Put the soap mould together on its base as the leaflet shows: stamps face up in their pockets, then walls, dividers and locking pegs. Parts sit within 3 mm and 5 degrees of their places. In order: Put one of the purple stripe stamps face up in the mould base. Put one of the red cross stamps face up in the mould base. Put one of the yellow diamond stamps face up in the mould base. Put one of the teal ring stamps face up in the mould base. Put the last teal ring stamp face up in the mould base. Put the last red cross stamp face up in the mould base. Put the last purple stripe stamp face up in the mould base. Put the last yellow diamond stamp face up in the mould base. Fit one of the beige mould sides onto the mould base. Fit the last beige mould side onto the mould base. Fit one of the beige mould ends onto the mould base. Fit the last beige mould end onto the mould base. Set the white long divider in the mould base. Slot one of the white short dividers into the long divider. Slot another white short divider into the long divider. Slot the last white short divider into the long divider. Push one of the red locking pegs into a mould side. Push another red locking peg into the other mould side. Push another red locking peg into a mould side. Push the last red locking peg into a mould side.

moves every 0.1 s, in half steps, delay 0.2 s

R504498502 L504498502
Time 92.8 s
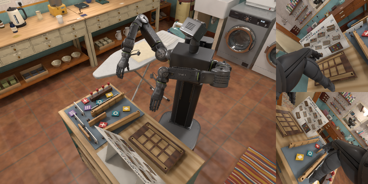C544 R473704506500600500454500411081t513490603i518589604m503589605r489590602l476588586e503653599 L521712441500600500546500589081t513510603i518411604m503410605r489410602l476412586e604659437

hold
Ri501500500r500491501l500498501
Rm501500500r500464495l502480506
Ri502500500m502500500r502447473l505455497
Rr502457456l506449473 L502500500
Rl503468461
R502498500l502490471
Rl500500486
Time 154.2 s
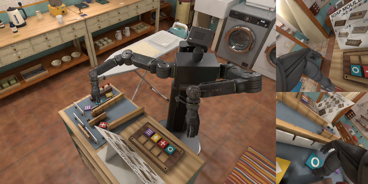C544 R418766503500600500515500401057t513505604i520574606m505574605r491534555l482533550e478700548 L562712395500600500507500600081t513510603i518411604m503410605r489410602l476412586e640659426

R502528502500498500500
R502516502
hold
hold
Rt500503500i500499500m500497500
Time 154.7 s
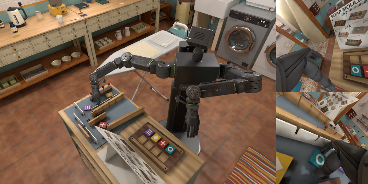C544 R417772503500600500516500401057t513505604i520574606m505574605r491534555l482533550e477703546 L562712395500600500507500600081t513510603i518411604m503410605r489410602l476412586e640659426

Rt500505500i500497500m500495500
Rt500505500m500495500
Rt500505500i500497500m500495500
Rt500505500i500496500m500495500
Rt500504500m500495500
Rt500499500i500496500m499500500
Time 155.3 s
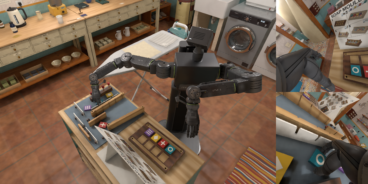C544 R417772503500600500516500401045t513511604i520569606m505567605r491534555l482533550e477703546 L562712395500600500507500600081t513510603i518411604m503410605r489410602l476412586e640659426

Ri500495500
R504494502m500501500
R504474502t500505500i500499500m501498500
R506448500500496502500t501515498i500496499m500493498r500500498l501501498
R513416491500492502500t502523496i499491498m500489497
R525394478500488500500t502523495i499489498m500489497r500500497
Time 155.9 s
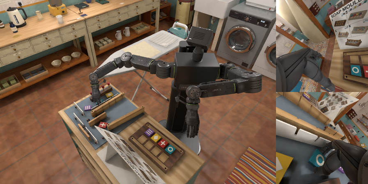C544 R418769503500600500516500401043t513511604i520566606m505566605r491534555l482533550e478701547 L562712395500600500507500600081t513510603i518411604m503410605r489410602l476412586e640659426

R547392457500484500500t501523495i499487498m500488497l500500498
R568402437500482500500r500500498
R587428418500482500500r500500498l500500498
R598450405500480498500t502523495r500500498l501501498
R605472399500480498500
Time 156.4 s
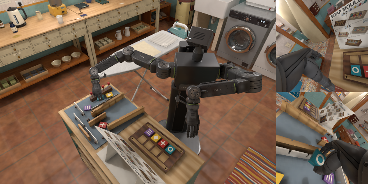C544 R426750494499600500526501403041t513512604i520565605m506565605r491534552l482533547e481691551 L562712395500600500507500600081t513510603i518411604m503410605r489410602l476412586e640659426

R609486394498480498500i499488498r500500498l500501498
R611494394498482498500
R611496394498482498500r500501498l500500498
R611498394498480498500
R611498394498480498500
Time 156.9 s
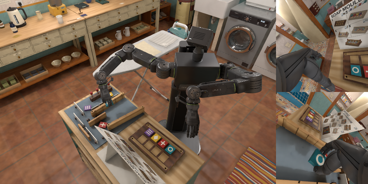C544 R447747473499600501538501407041t513512604i520565605m506565605r492534549l482535544e480687550 L562712395500600500507500600081t513510603i518411604m503410605r489410602l476412586e640659426

R611498392498480498500
R611498394498480498500r500501499l500501500
R611498394498480500500
R611498394498480500500
R613498392498482500500
